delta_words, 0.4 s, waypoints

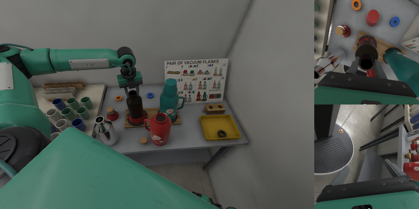R 129 741 43, -68 68 29, -44 -69 58, 110. L -129 504 496, -1 100 -1, 95 1 31, 43. Base. Head 27 50. Camera 735, 0 77 64, 100 0 0

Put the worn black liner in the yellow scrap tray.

R right 0 tipaway 0 L up 30 cw 1 close 10 B500500500 E497499
